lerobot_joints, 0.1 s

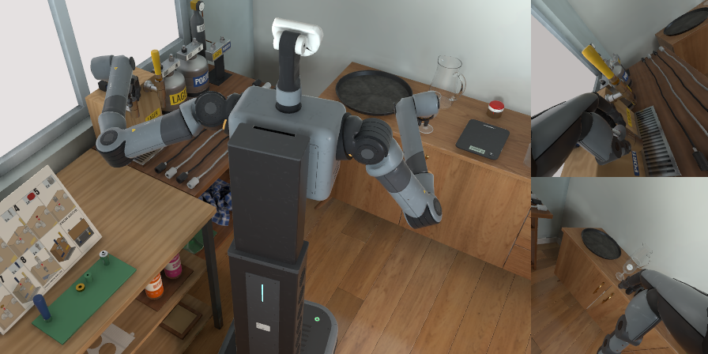R joints -1 37 -1 127 28 -83 22, 511 -325 212, 0 0 -100, 100 0 0, 96, tips 17 -13 122, 29 106 123, 6 107 125, -18 107 121. L joints -48 57 55 109 86 -66 -17, 302 652 270, 0 1 -100, -100 -8 0, 23, tips 17 -26 123, 25 -65 125, 6 -66 124, -13 -42 57. Torso joints 724. Base. Camera -1064 -322 1395, 69 24 -68, 32 -95 -1
{"right_j1.pos": -0.7, "right_j2.pos": 36.9, "right_j3.pos": -1.3, "right_j4.pos": 126.8, "right_j5.pos": 27.8, "right_j6.pos": -83.1, "right_j7.pos": 21.9, "right_grip.pos": 100, "right_thumb_x.pos": 16.8, "right_thumb_y.pos": -12.7, "right_thumb_z.pos": 121.9, "right_index_x.pos": 29.1, "right_index_y.pos": 106.0, "right_index_z.pos": 123.5, "right_middle_x.pos": 5.6, "right_middle_y.pos": 107.0, "right_middle_z.pos": 124.6, "right_ring_x.pos": -18.0, "right_ring_y.pos": 106.8, "right_ring_z.pos": 121.1, "left_j1.pos": -48.3, "left_j2.pos": 57.3, "left_j3.pos": 55.1, "left_j4.pos": 109.2, "left_j5.pos": 85.6, "left_j6.pos": -66.3, "left_j7.pos": -16.7, "left_grip.pos": 24, "left_thumb_x.pos": 17.2, "left_thumb_y.pos": -26.0, "left_thumb_z.pos": 123.3, "left_index_x.pos": 25.1, "left_index_y.pos": -65.0, "left_index_z.pos": 124.9, "left_middle_x.pos": 5.6, "left_middle_y.pos": -65.8, "left_middle_z.pos": 124.0, "left_ring_x.pos": -13.5, "left_ring_y.pos": -42.0, "left_ring_z.pos": 56.9, "t1.pos": 724.4, "forward.pos": 0.0, "left.pos": 0.0, "turn_left.pos": 0.0}

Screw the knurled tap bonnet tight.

{"right_j1.pos": -0.5, "right_j2.pos": 36.9, "right_j3.pos": -1.5, "right_j4.pos": 126.6, "right_j5.pos": 27.7, "right_j6.pos": -83.2, "right_j7.pos": 22.0, "right_grip.pos": 100, "right_thumb_x.pos": 16.8, "right_thumb_y.pos": -12.7, "right_thumb_z.pos": 121.9, "right_index_x.pos": 29.1, "right_index_y.pos": 105.9, "right_index_z.pos": 123.5, "right_middle_x.pos": 5.6, "right_middle_y.pos": 107.0, "right_middle_z.pos": 124.6, "right_ring_x.pos": -18.0, "right_ring_y.pos": 106.8, "right_ring_z.pos": 121.1, "left_j1.pos": -41.3, "left_j2.pos": 63.3, "left_j3.pos": 53.9, "left_j4.pos": 95.5, "left_j5.pos": 101.4, "left_j6.pos": -78.7, "left_j7.pos": -47.0, "left_grip.pos": 8, "left_thumb_x.pos": 21.9, "left_thumb_y.pos": -64.8, "left_thumb_z.pos": 106.4, "left_index_x.pos": 23.1, "left_index_y.pos": -44.0, "left_index_z.pos": 116.9, "left_middle_x.pos": 5.6, "left_middle_y.pos": -48.1, "left_middle_z.pos": 116.2, "left_ring_x.pos": -13.4, "left_ring_y.pos": -42.1, "left_ring_z.pos": 56.9, "t1.pos": 724.2, "forward.pos": 0.0, "left.pos": 0.0, "turn_left.pos": 0.0}
